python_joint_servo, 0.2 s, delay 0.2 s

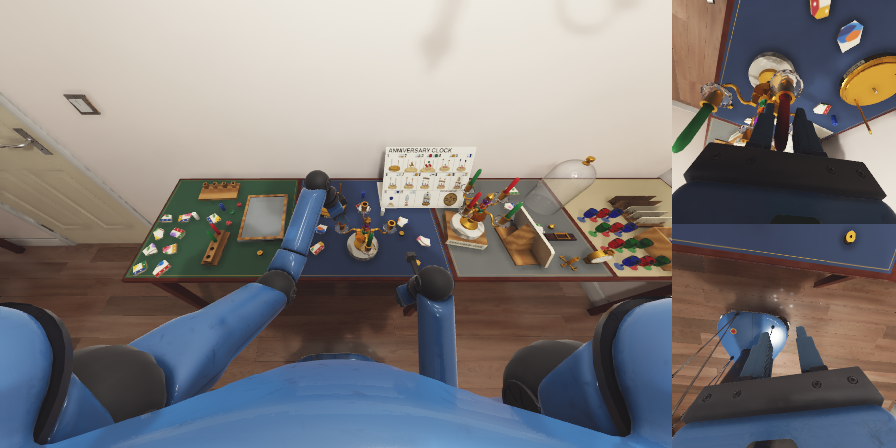R joints 0 -20 142 0 -111 163, 320 -216 992, 18 0 -98, 28 -96 5, 35. L joints -18 32 78 17 -96 -46, 616 -29 1006, 13 -35 -93, 93 38 -1, 28. Torso joints 765. Base. Head -1 54. Camera 103 -1 1681, 58 -1 -81, -1 -100 0
right.servo_j([0.001, -0.352, 2.475, 0.001, -1.944, 2.848])
right.gripper.move(0.035)
left.servo_j([-0.318, 0.555, 1.362, 0.295, -1.668, -0.798])
left.gripper.move(0.028)
torso.move(0.765)
base.move(0.000, 0.000, 0.000)
head.move(-0.010, 0.950)

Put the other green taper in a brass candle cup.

right.servo_j([-0.001, -0.351, 2.476, 0.001, -1.945, 2.850])
left.servo_j([-0.304, 0.606, 1.510, 0.292, -1.855, -0.742])
